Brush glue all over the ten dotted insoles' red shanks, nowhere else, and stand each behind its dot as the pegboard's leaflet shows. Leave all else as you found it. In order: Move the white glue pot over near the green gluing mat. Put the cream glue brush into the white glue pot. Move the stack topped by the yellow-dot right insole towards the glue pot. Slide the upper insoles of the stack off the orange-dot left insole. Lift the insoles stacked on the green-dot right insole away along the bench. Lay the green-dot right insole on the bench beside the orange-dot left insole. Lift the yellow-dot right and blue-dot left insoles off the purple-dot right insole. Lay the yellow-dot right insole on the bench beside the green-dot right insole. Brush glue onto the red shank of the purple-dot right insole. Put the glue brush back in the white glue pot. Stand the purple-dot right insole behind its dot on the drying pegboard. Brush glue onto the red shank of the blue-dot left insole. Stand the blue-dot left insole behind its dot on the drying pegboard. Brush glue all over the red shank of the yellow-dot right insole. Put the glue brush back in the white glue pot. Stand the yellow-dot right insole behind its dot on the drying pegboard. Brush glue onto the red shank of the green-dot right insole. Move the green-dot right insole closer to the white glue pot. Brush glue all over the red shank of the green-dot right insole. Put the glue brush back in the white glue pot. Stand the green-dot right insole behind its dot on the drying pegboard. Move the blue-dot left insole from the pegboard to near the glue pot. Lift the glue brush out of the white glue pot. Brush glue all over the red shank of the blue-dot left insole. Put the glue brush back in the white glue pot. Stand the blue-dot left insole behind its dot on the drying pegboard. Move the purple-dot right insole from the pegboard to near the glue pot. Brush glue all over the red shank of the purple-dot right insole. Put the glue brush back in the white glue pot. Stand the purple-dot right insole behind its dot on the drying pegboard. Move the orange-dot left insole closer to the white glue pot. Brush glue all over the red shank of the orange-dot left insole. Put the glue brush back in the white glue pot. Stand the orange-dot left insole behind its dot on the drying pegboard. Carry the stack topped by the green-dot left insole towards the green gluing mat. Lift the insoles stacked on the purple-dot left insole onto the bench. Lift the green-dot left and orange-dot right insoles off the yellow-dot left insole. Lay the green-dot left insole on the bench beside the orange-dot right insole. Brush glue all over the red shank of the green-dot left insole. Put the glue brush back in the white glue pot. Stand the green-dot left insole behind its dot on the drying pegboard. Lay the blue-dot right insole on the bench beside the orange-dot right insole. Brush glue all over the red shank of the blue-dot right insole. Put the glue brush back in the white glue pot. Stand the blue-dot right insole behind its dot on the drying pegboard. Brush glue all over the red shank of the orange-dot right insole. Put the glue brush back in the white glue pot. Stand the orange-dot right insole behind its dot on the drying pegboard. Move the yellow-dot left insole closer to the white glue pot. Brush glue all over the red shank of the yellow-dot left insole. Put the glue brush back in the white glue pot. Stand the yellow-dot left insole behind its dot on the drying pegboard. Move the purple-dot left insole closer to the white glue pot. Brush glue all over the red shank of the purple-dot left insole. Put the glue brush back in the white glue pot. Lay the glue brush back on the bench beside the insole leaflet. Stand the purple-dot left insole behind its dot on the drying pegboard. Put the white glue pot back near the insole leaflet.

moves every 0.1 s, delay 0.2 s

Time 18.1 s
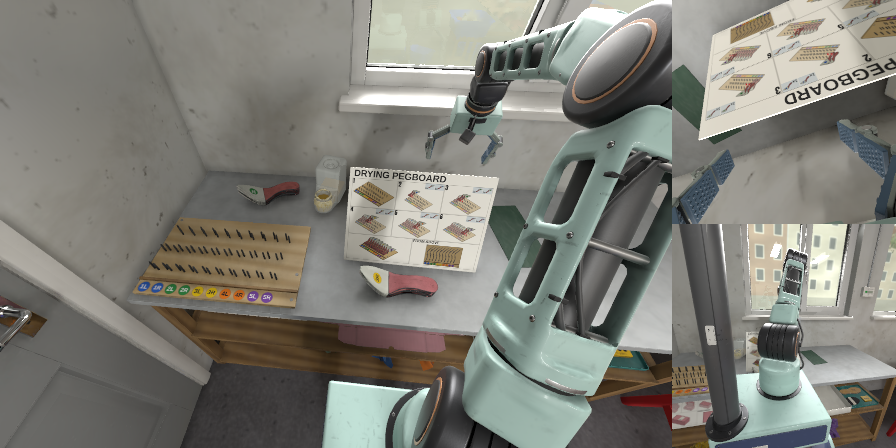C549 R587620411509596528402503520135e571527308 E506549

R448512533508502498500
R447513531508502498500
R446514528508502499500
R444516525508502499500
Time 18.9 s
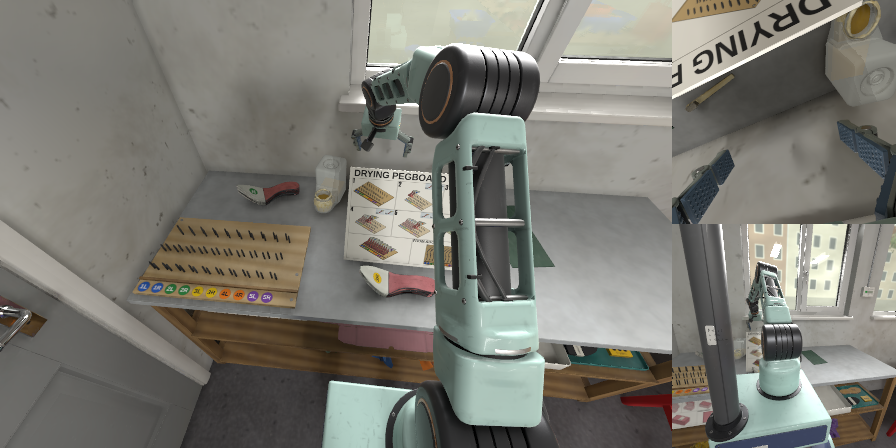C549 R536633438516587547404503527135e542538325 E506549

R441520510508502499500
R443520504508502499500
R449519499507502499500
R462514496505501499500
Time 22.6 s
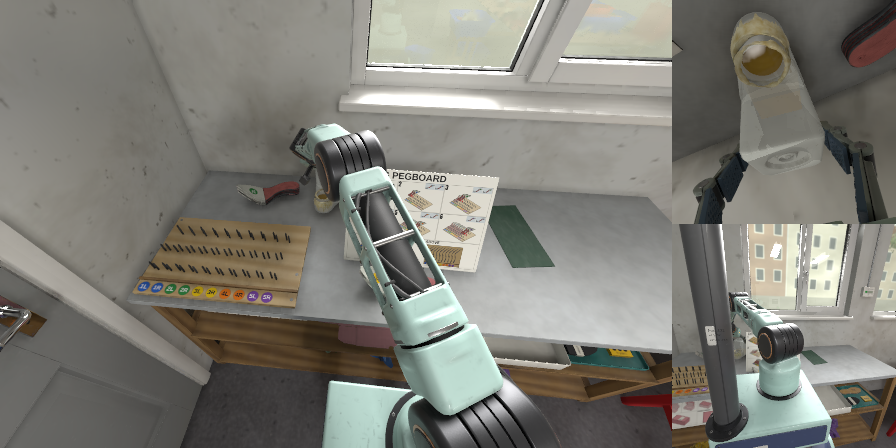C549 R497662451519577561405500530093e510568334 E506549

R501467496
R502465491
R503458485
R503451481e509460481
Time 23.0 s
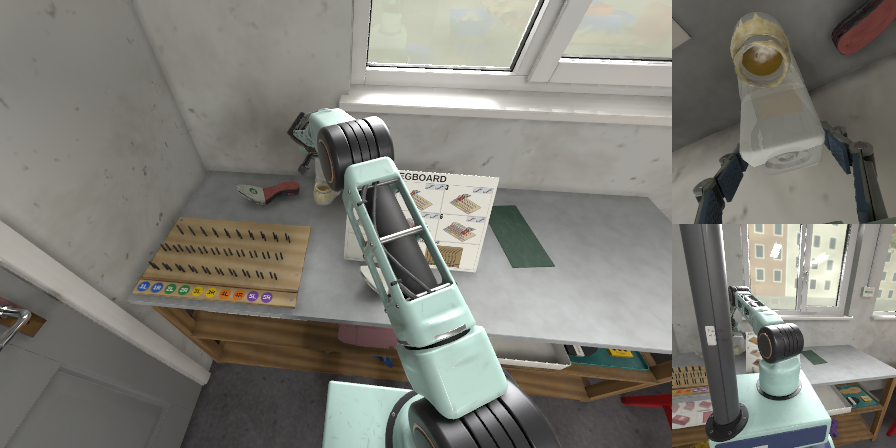C549 R497650450519577561405500530093e512561331 E506549

R504449479e511460479
R505449479
R505450480
R504449480
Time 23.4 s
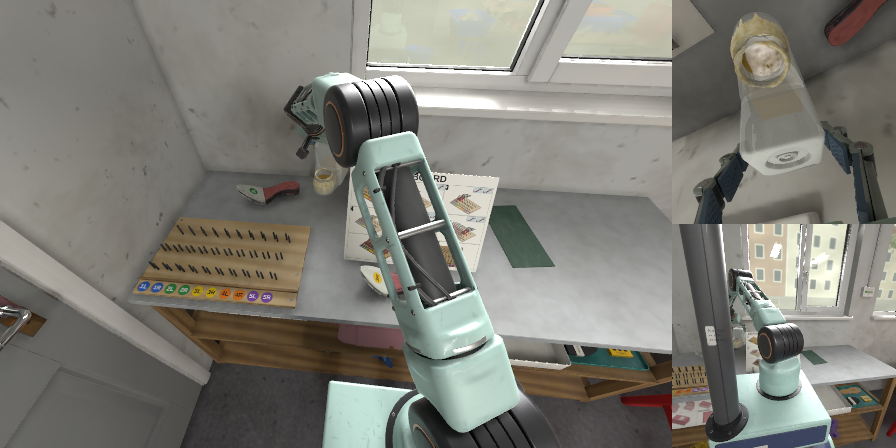C549 R499630443519577561405500530093e515544323 E506549

R504448479
R505448479
R505449479
R505449479
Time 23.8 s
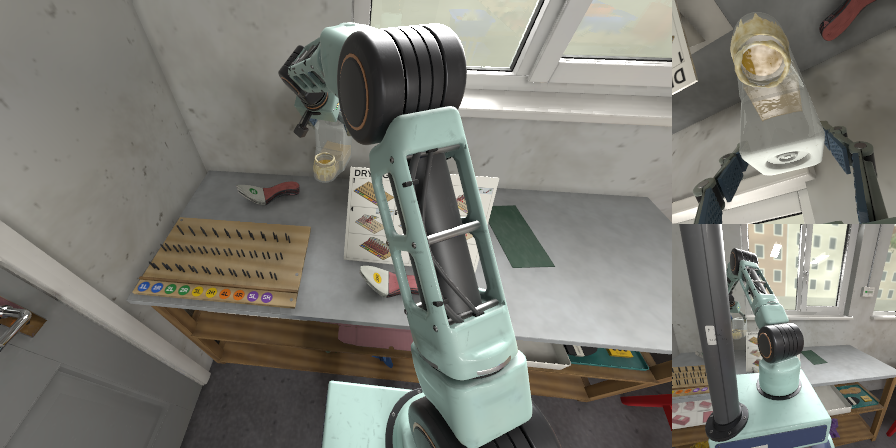C549 R501609434519577561405500530093e520530313 E506549

R504449479
R504452481
R503462485
R502474490
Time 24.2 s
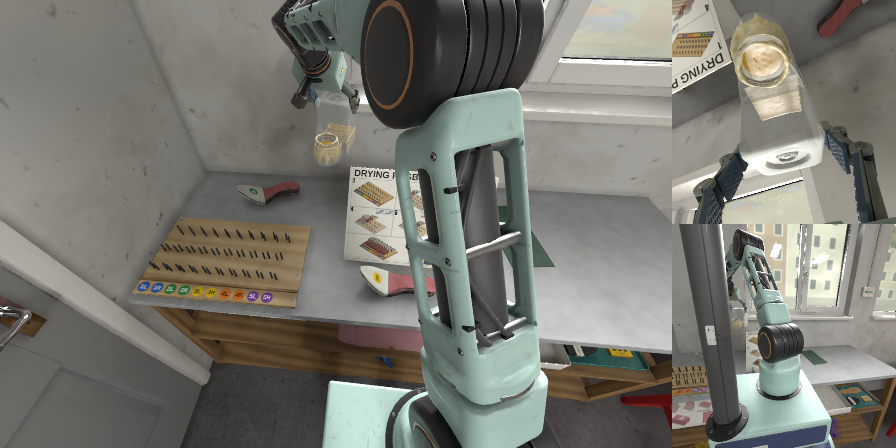C549 R503587425519577561405500530093e525520302 E506549

R500486496
hold
hold
hold
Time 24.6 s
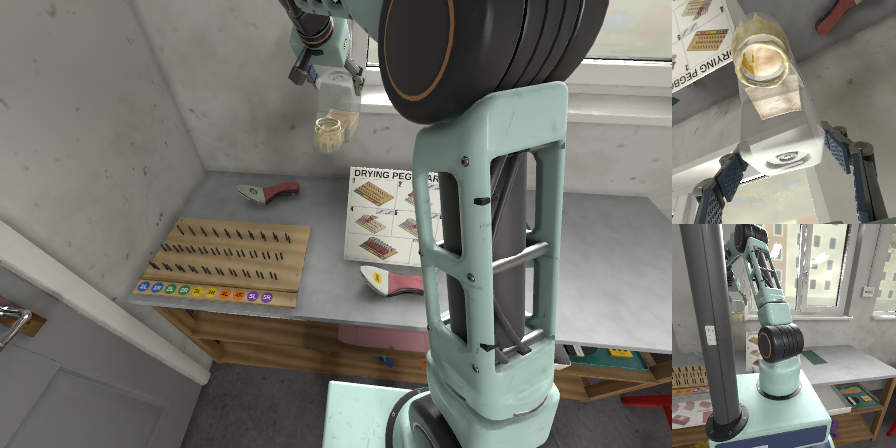C549 R504575420519577561405500530093e527517297 E506549

hold
B500499500
B500496500
B500490500
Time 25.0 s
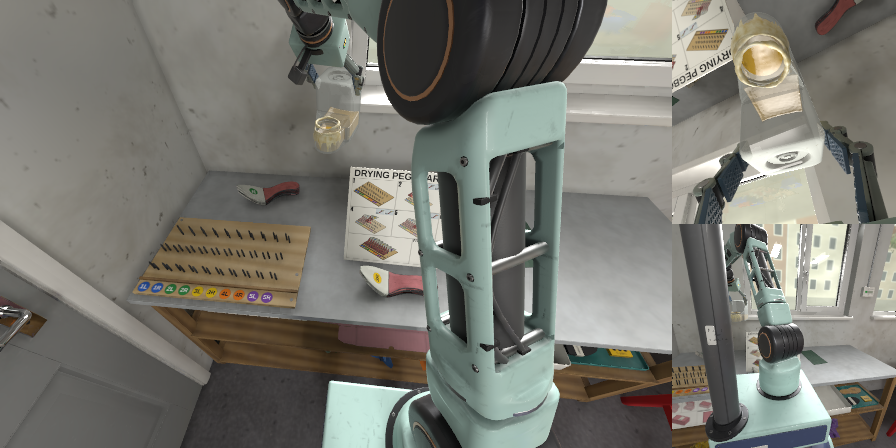C549 R504575420519577561405500530093e526517297 E506549

B500485500
R502498499 B500480500
B500475500
B500471500
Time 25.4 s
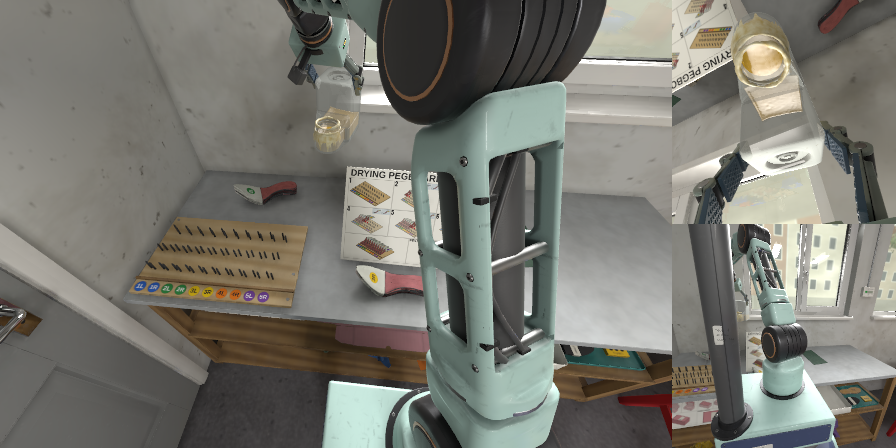C549 R504575420519577561405500530093e526517297 E506549

B500468500
B500466500
B500465500
B500464500
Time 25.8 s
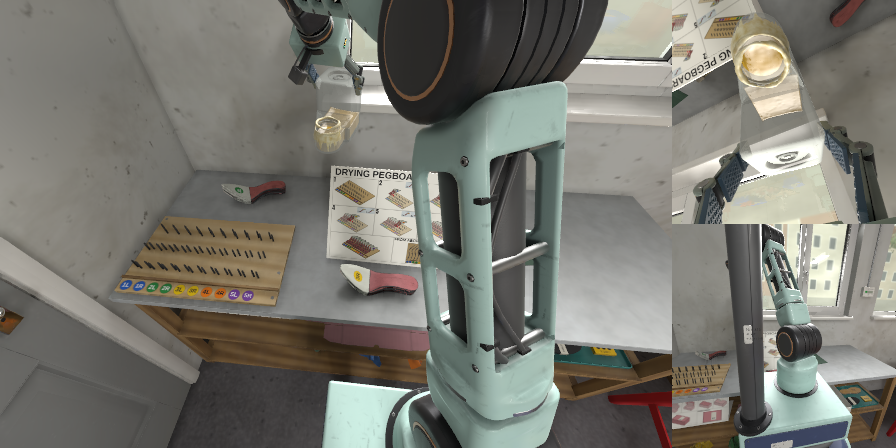C549 R504575420519577561405500530093e527517297 E506549

B500464500
R500499499 B500465500
B500468500
B500471500
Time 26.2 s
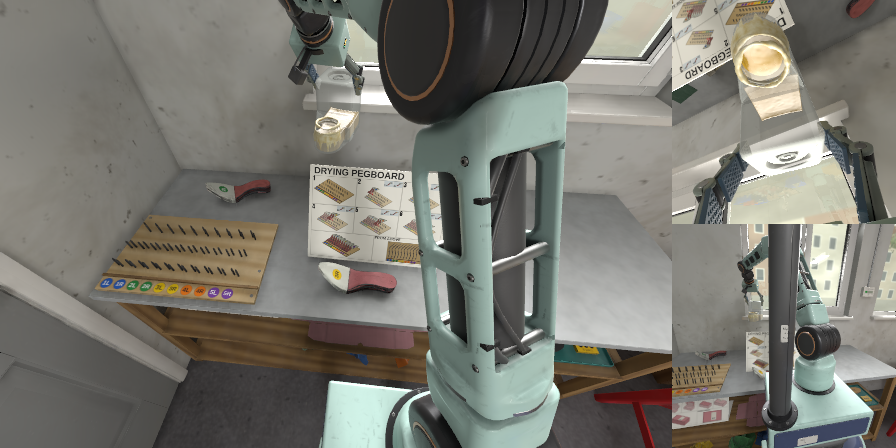C549 R504575420519577561405500530093e527517297 E506549

B500475500
B499478500
B499483500
B500488500
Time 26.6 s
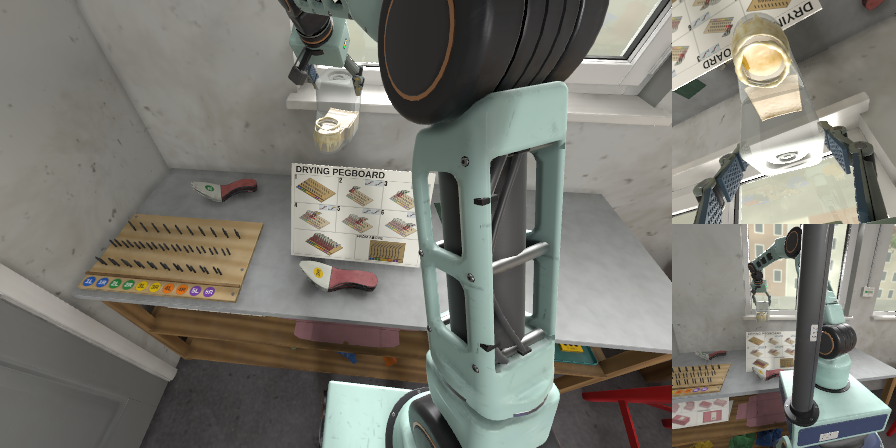C549 R504575420519577561405500530093e526517297 E506549

B501494500
hold
hold
hold
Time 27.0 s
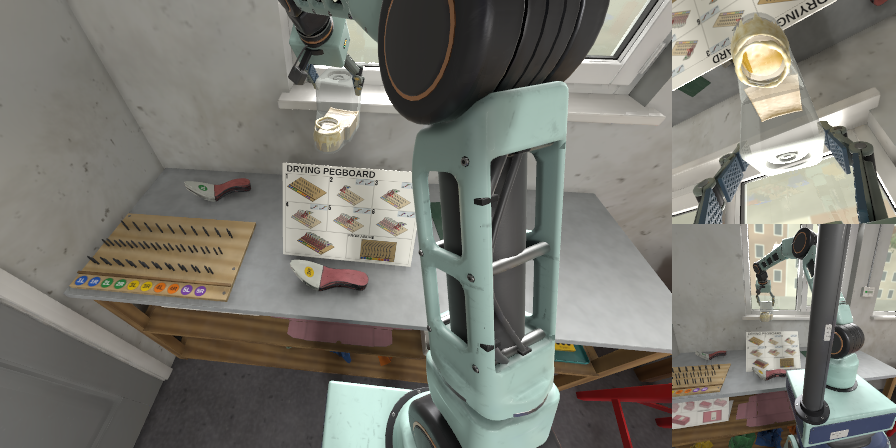C549 R504575420519577561405500530093e526517297 E506549

hold
hold
hold
R508496499
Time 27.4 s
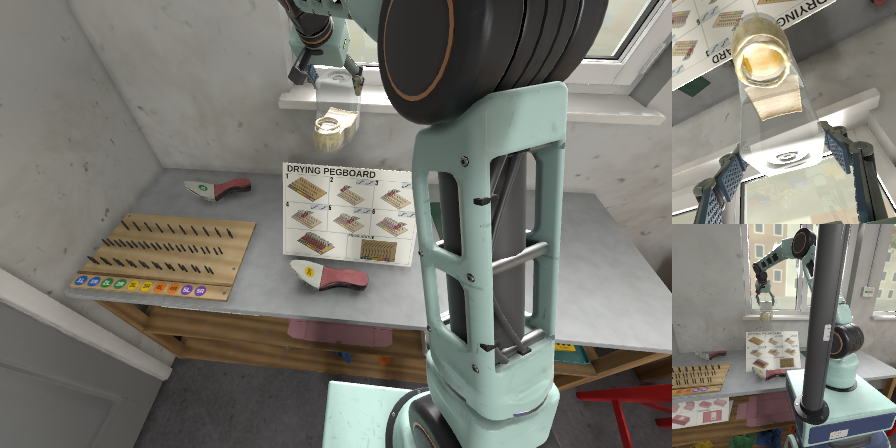C549 R504575420519577561405500530093e526517297 E506549

R519493499
R534492499
R545492499500499500500
R551496499
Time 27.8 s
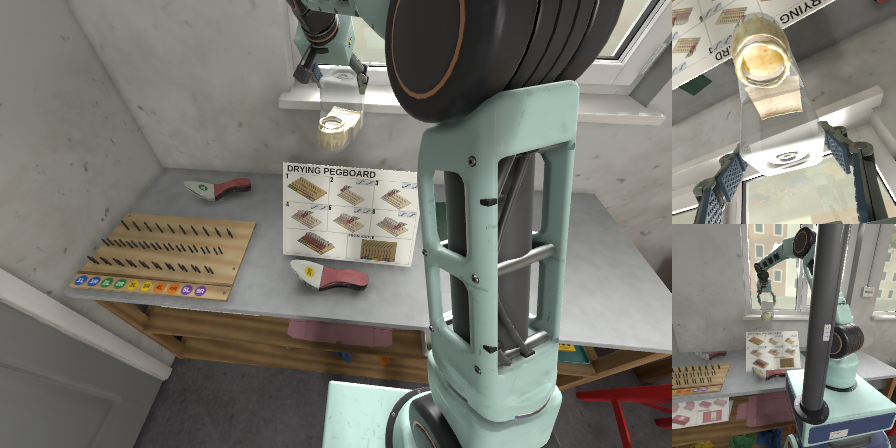C549 R508574420519577561405500530093e528516296 E506549

R552499499
R551502499500500499500
R551504499
R551506499499499500500
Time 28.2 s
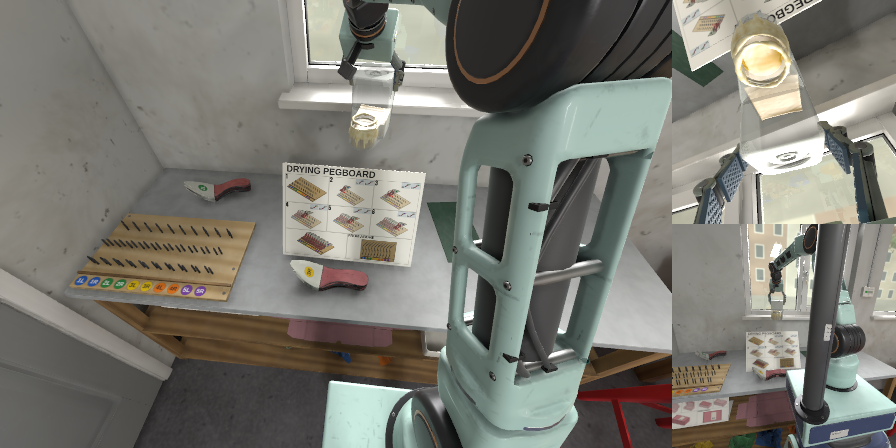C549 R528573421518577562404499529093e536513292 E506549

R551509499499499500500
R550511499
R549512499500500499500
R549514499
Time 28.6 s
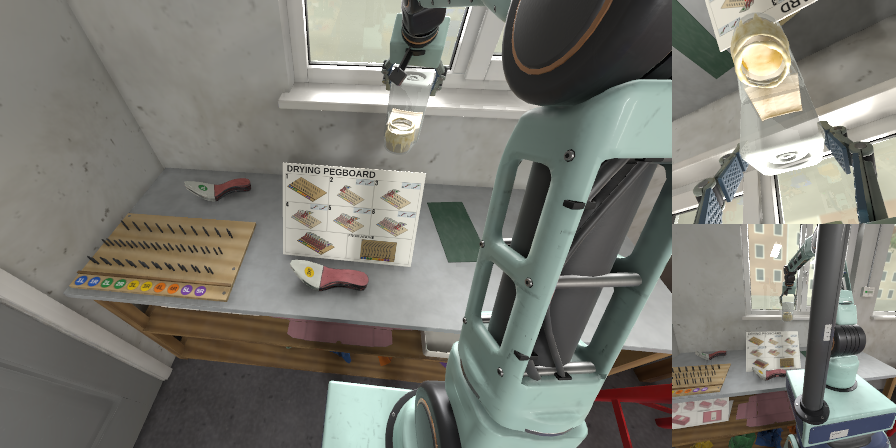C549 R551576421517577561404500527093e543512291 E506549

R549516499
R549518499500499500500
R547518499
R546520499
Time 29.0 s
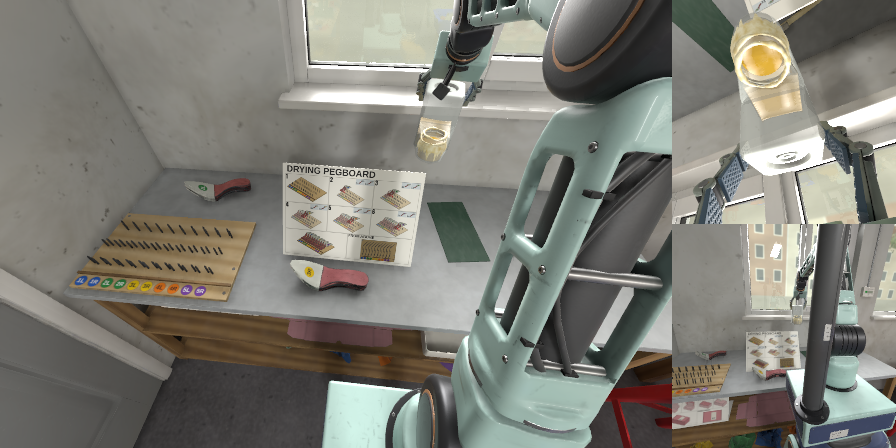C549 R573583422517577562404500527093e551513292 E506549

R545521499500500499500
R545523499
R545524499500499500500
R544525499
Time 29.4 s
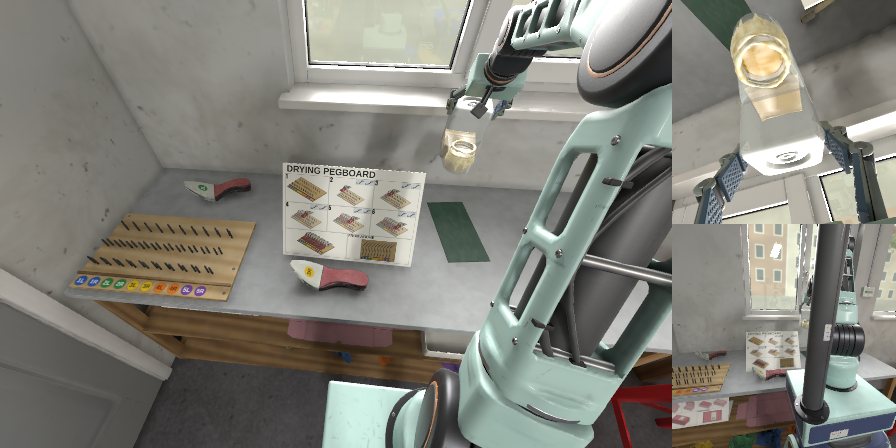C549 R591591422516577562403500526093e560516296 E506549

R544527499
R543528499
R541528499500499500500
R541528499
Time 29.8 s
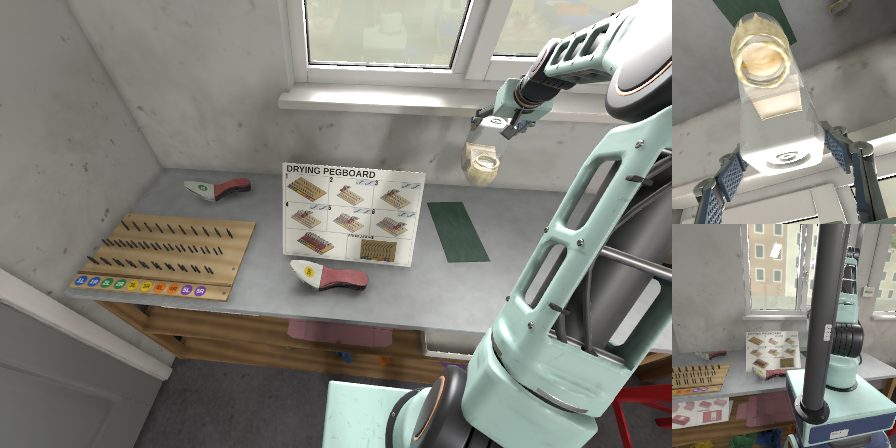C549 R613604422516577562403500525093e573523300 E506549

R541529499
R540531499
R539532498500500499500
R539533499
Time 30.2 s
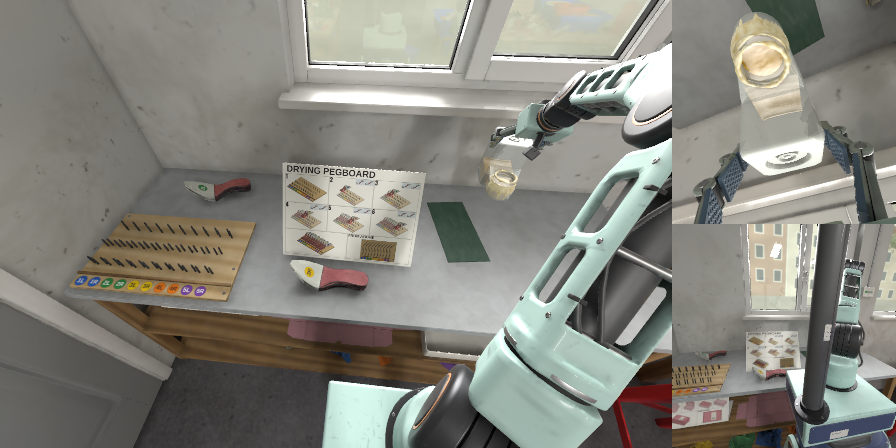C549 R632618423515577562403500524093e586533304 E506549

R538533499500499500500
R536535499
R534535499
R528533499
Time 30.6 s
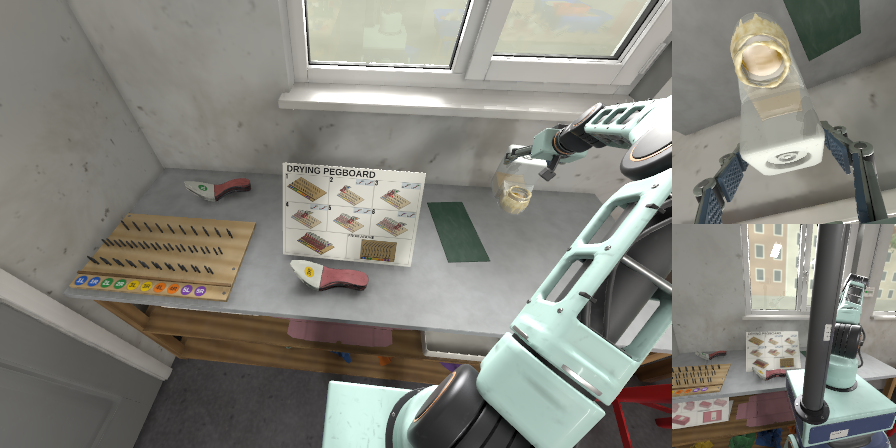C549 R649633423515577562403500523093e599547307 E506549

R520530499
R511525499
R505521499
R502516500
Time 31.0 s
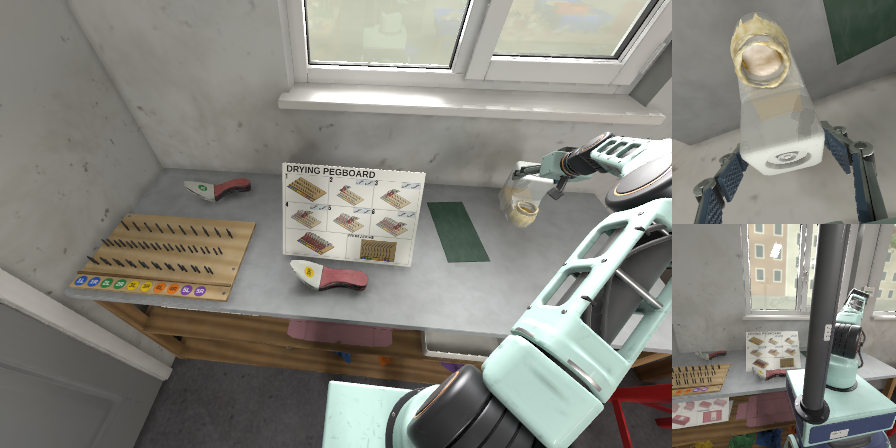C549 R662648423514577563403500522093e607563310 E506549

R500513500
R499507500
hold
hold
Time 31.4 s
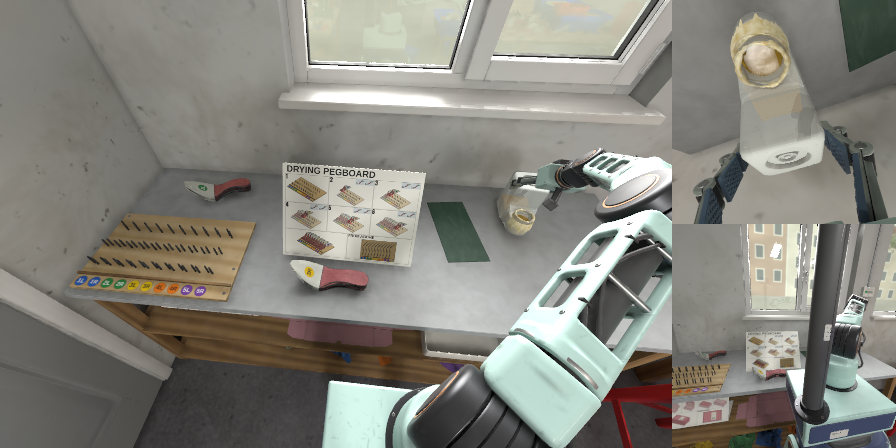C549 R663657423515577563403500523093e609569311 E506549

hold
R500499499500499500500
hold
R500501499
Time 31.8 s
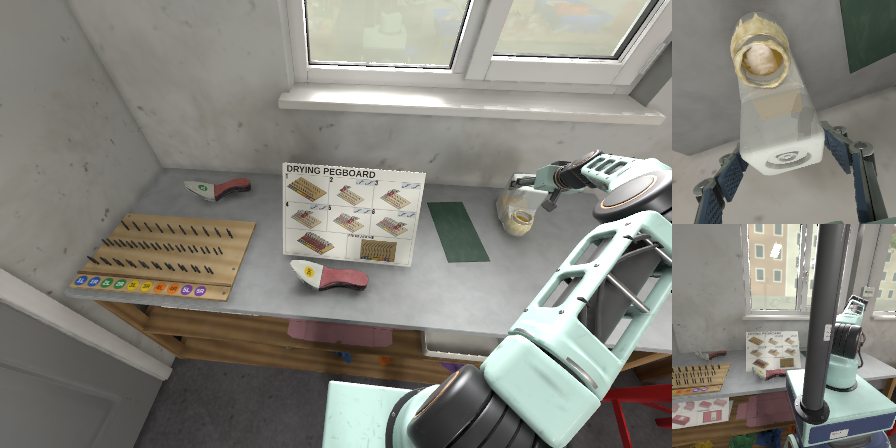C549 R663657423515577563403500523093e609570311 E506549

R499503500
R499504500
R500503500
R500503500
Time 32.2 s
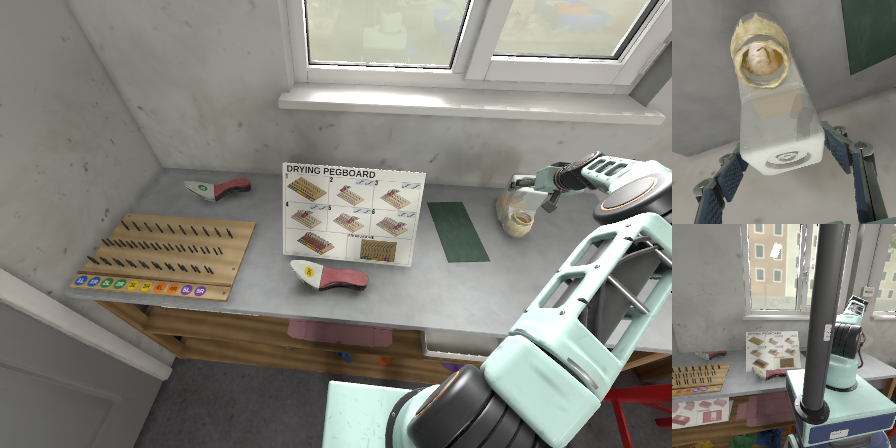C549 R663658423514577563402500522093e609571311 E506549

R500504500
R499504500
R500504499
R500504499
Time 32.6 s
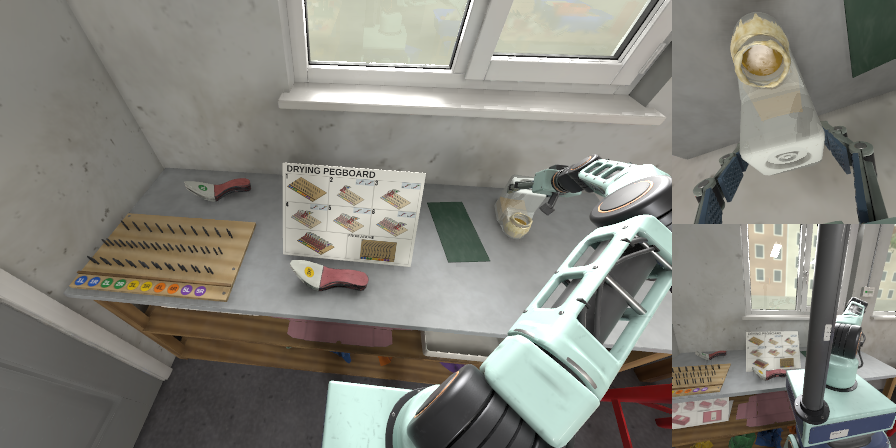C549 R663661423514577563402500522093e609572311 E506549

R500505499
R500499500500500500500
R499499500
hold
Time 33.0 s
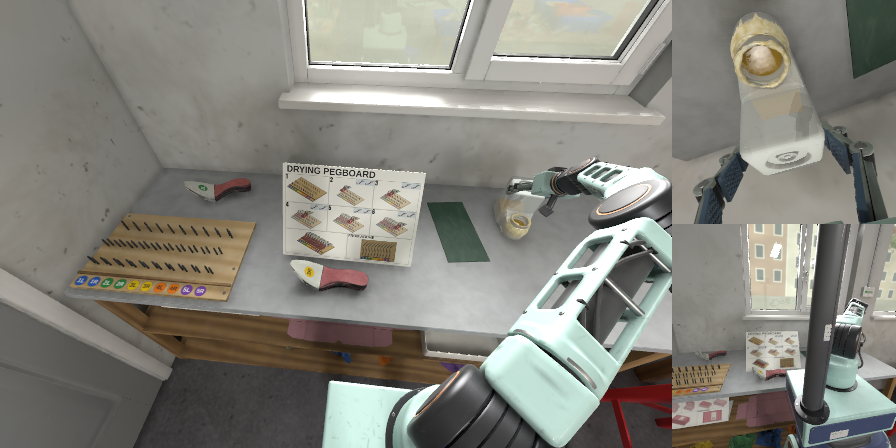C549 R663662423514576563402500522093e610574311 E506549

hold
hold
hold
hold
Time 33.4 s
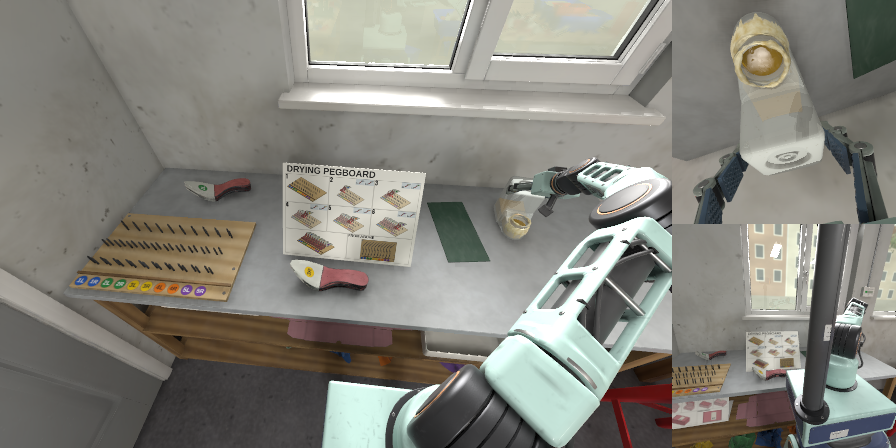C549 R663662423514576563402500522093e610573311 E506549

hold
R499500500499500500540
R499500500499500500540
R499500499500500500540
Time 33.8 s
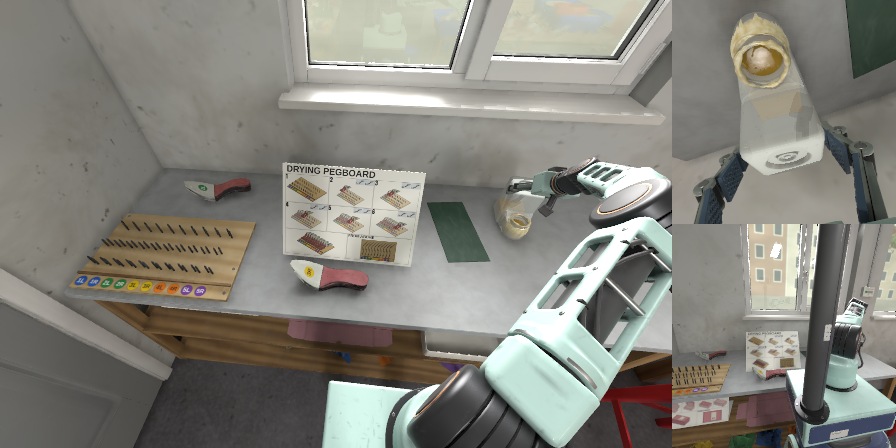C549 R663662423514576563402500522093e610573311 E506549

hold
hold
hold
hold
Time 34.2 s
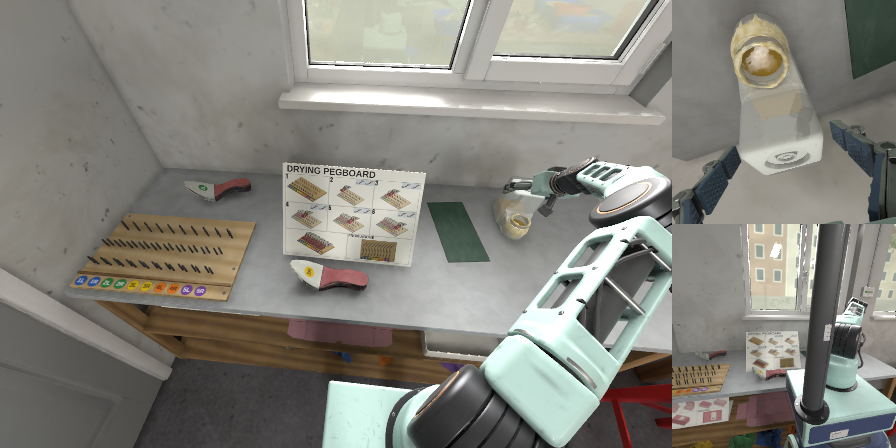C549 R663662423514577563402500522128e610573311 E506549

hold
R500499499
R499494495
R498487490
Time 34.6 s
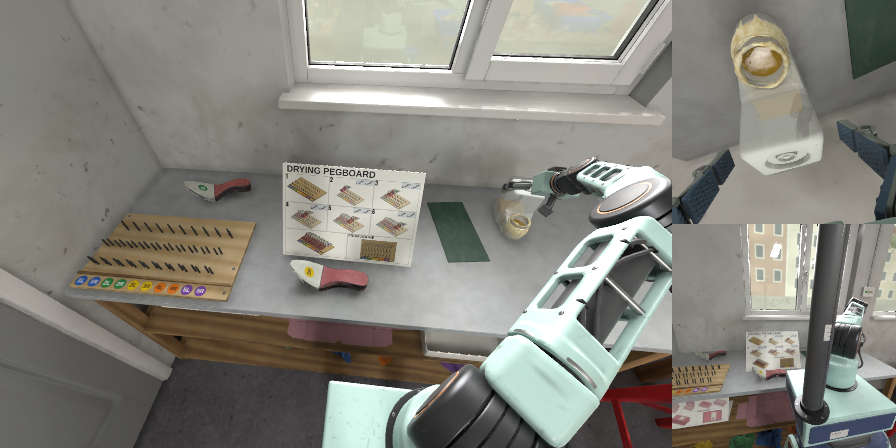C549 R663662423514577563402500522135e610573311 E506549

R496478482
R495470477
R495464480
R496463487
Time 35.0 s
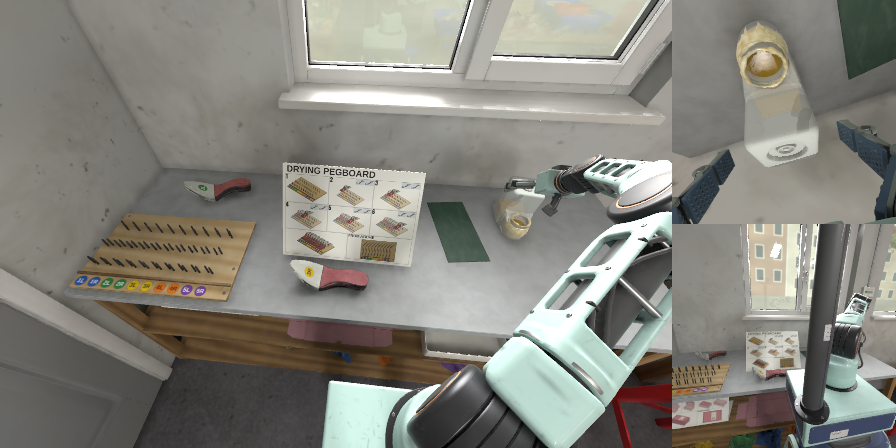C549 R662657418514576563402500522135e610565307 E506549

R498469494
R499479498
R500489500
hold
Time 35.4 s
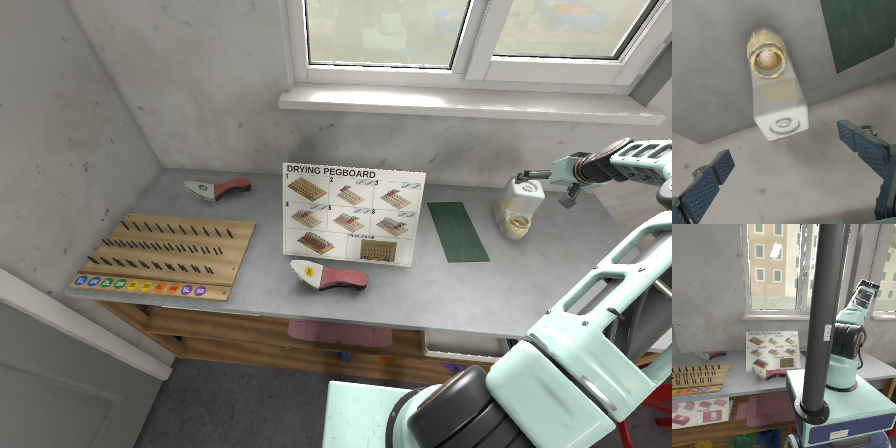C549 R661641412514576563402500522135e608551300 E506549

hold
R500500501
hold
hold
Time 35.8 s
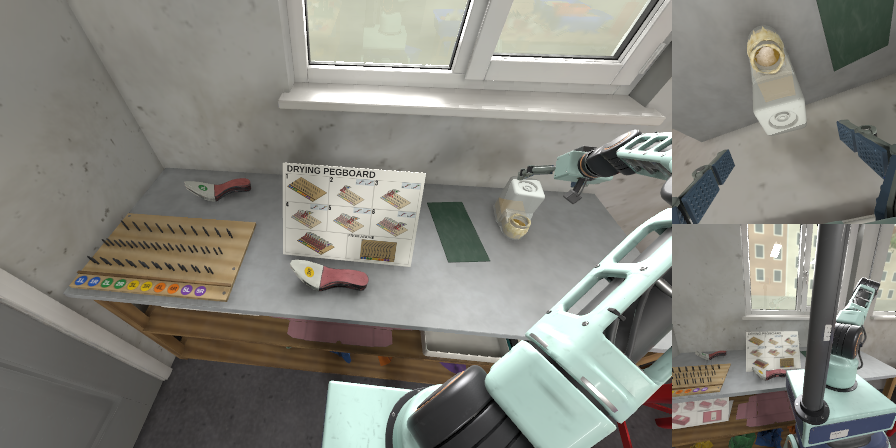C549 R661639412514577563402500522135e607550300 E506549

B500497500
B500493500
B500487500
B500482500
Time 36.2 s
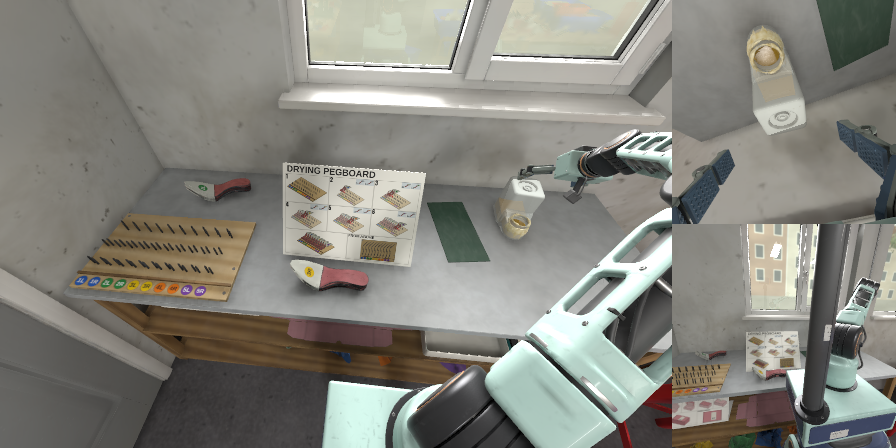C549 R661638412514577563402500522135e608550300 E506549

B500478500
B500475500
B500471500
B500468500
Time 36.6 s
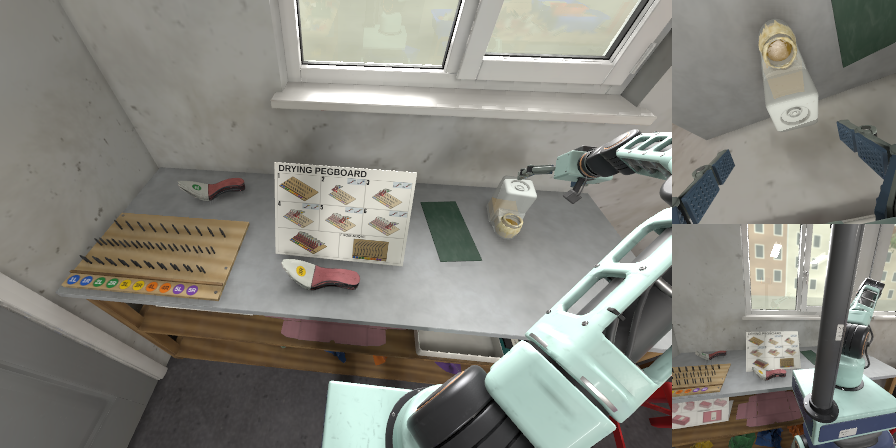C549 R661639412514577563402500522135e607550300 E506549

B500466500
B500464500
B500463500
B500464500
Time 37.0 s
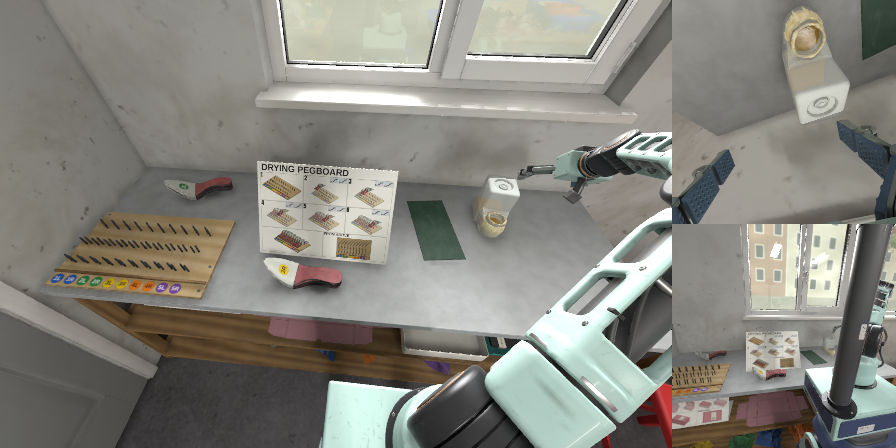C549 R661639412514577563402500522135e607550300 E506549

B500465500
B499467500
B499469500
B500472500
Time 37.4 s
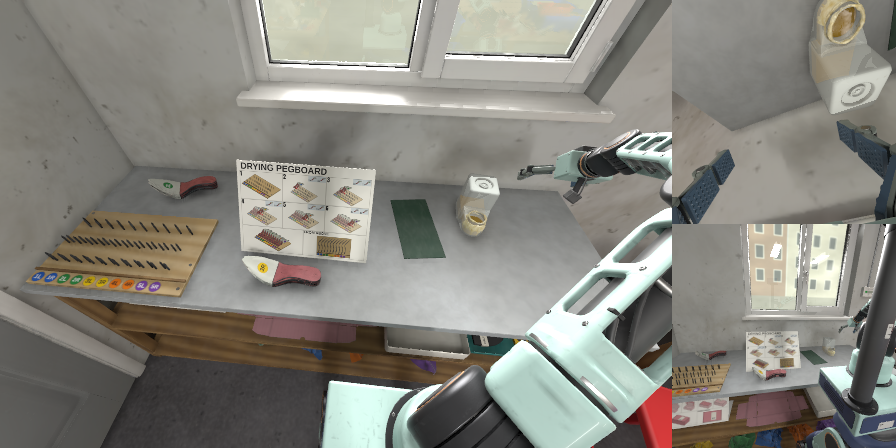C549 R661639412514577563402500522135e607550300 E506549

B500476500
B500480500
B500484500
B500489499
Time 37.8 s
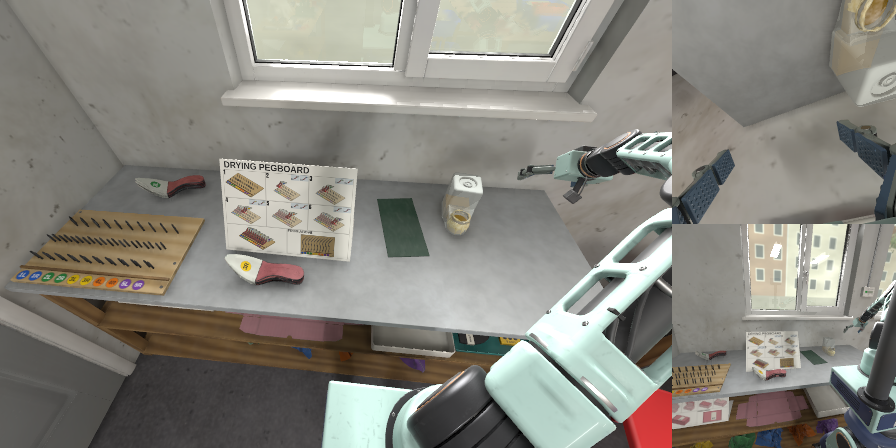C549 R661639412514577563402500522135e608550300 E506549

B500495499
hold
hold
hold
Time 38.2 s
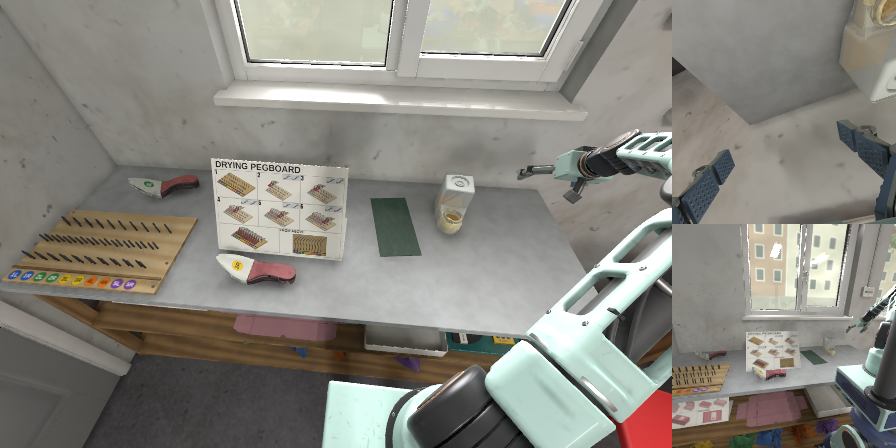C549 R660639412514577563402500522135e607550300 E506549

hold
R492497505500501503500
R482494512501503507460
R468492522502507513460
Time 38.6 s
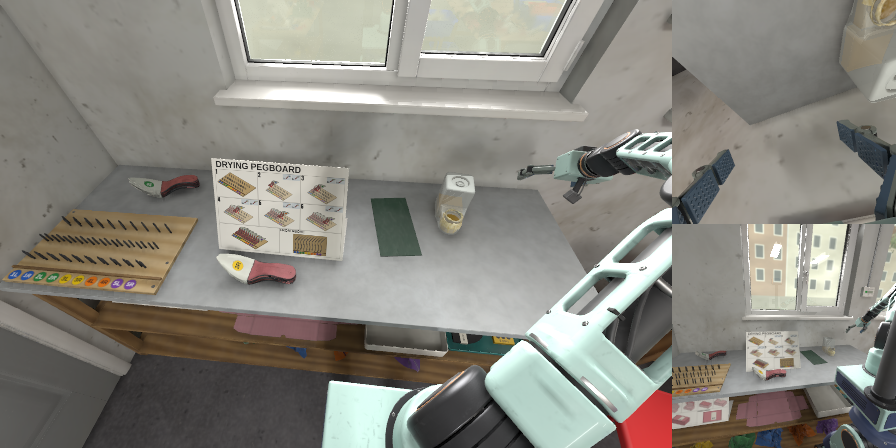C549 R661639412514577563402500522135e607550300 E506549

R455492528502509518460
R446493531501510520460
R443496531500510521460
R441499530499510521467
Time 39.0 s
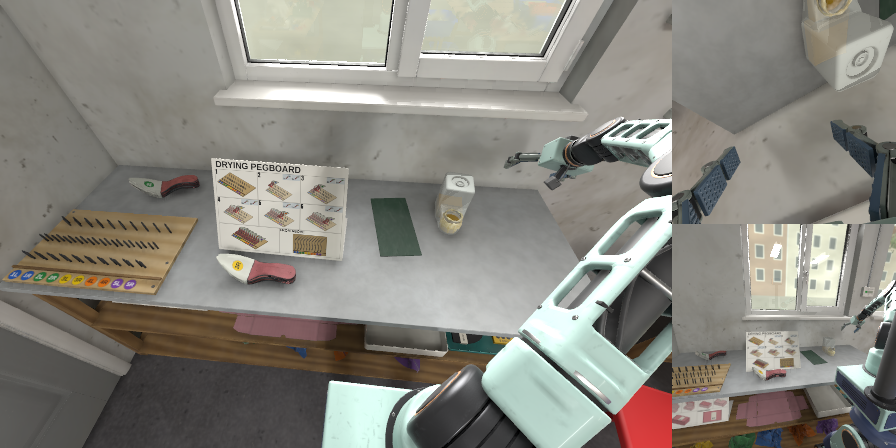C549 R647636421505577563407481530117e603549305 E506549

R440501527498511522500
R438502524497511522500
R439503522496510521500
R438506520494510520500
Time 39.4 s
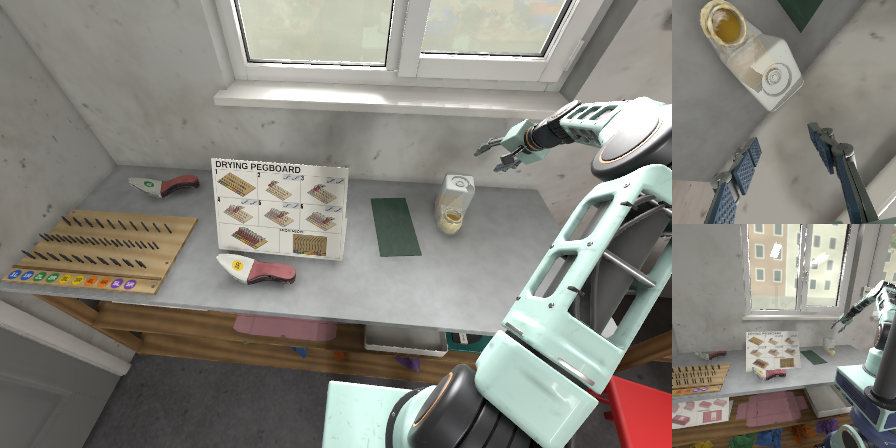C549 R621635433490578562424454546070e594550314 E506549

R437509518493511520500
R437510515493511520500
R437511512492510520500
R437513509491510519500
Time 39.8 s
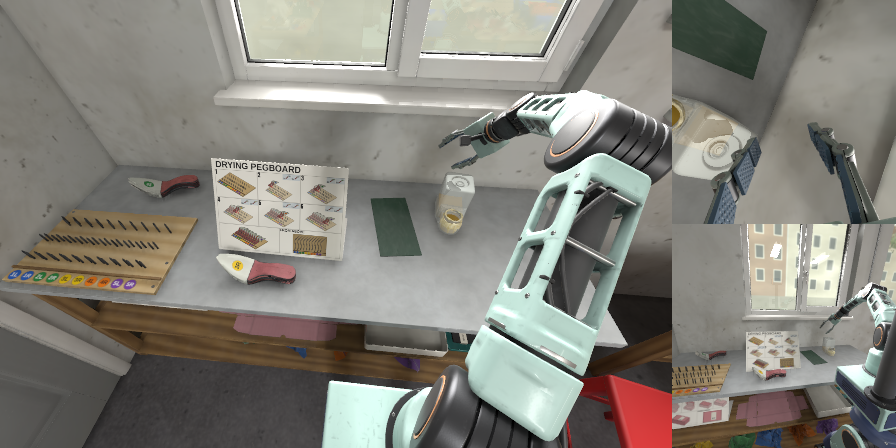C549 R593637441476578557450439562070e585552322 E506549

R436515507490510519500
R437516505490510518500
R438518503489510517500
R437521500487510517500
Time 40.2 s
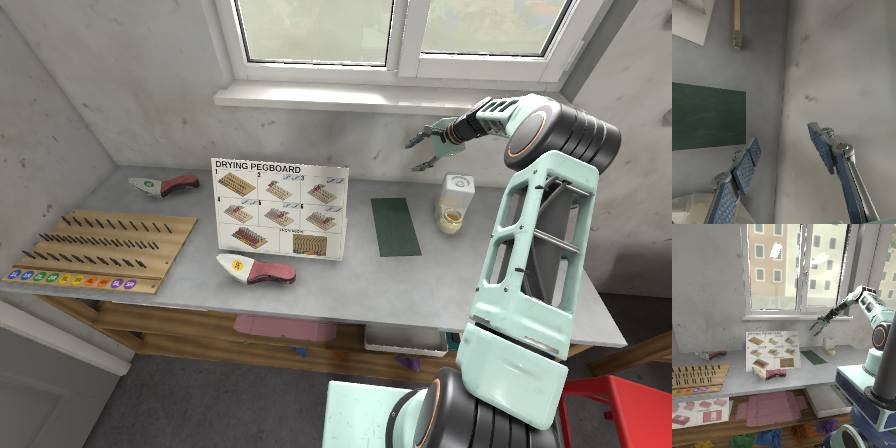C549 R565643445462577551479439577070e576556329 E506549

R439521499487509516500
R438523496486509516500
R440524494486509515500
R441525491485509514500
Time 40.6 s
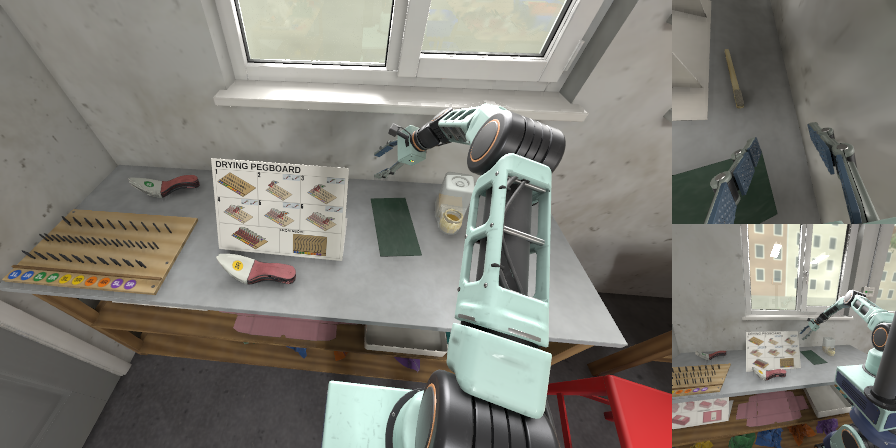C549 R537652445450575542506454589070e567562335 E506549

R443527490485509513500
R445529488485508511500
R450529488485507510500
R464523491489505507500
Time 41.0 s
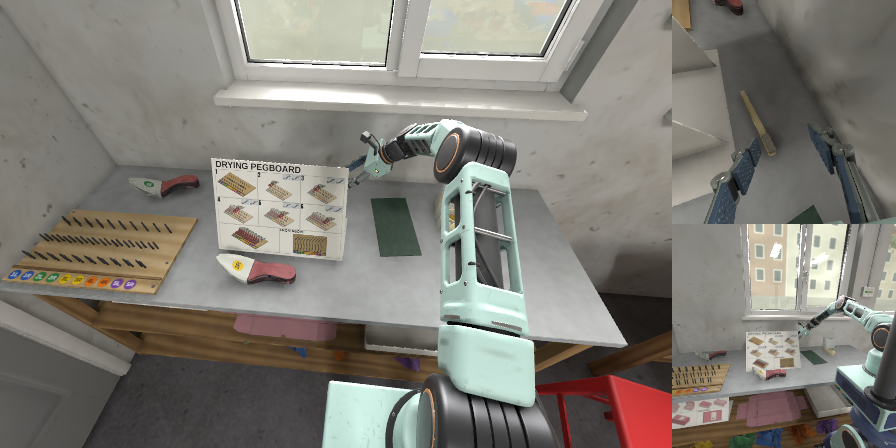C549 R511663441440573533526479594070e557571340 E506549

R478515494494503505500
R490506497497502503500
hold
hold
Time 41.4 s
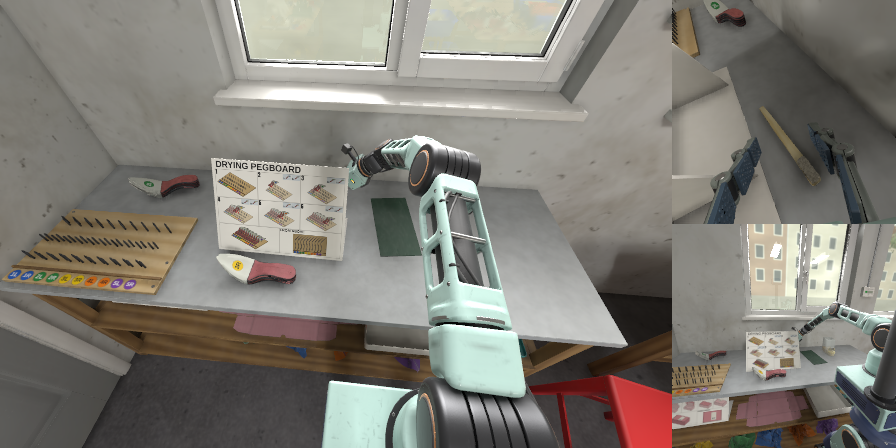C549 R495673436434571525535499594070e550579343 E506549

R501500500
R500501500500500500482
R501507502
R501513505500499500500
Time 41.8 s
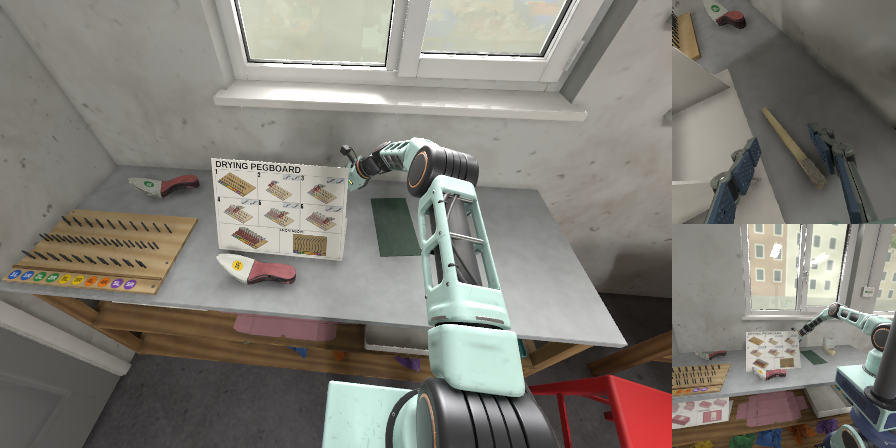C549 R494673436434571525536500593070e550580343 E506549

R501518505
R501519504
R500520502501500500500
R500520502
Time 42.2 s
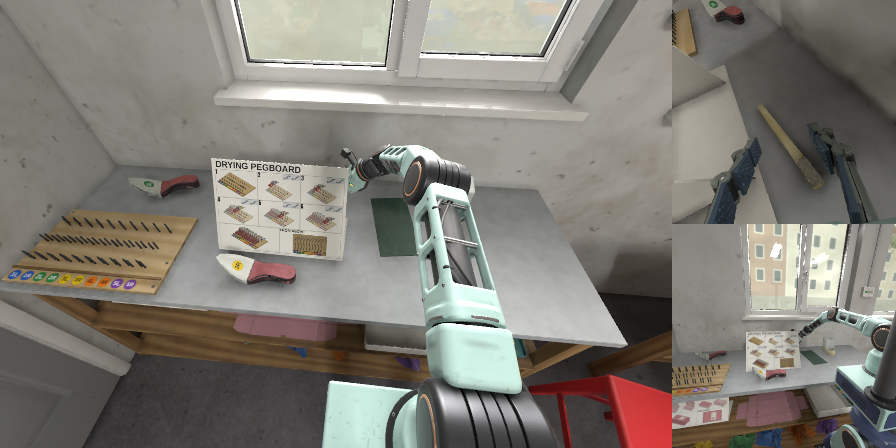C549 R495678437433571524535501594067e549587344 E506549

R500517501
R500513500
R500508500
hold
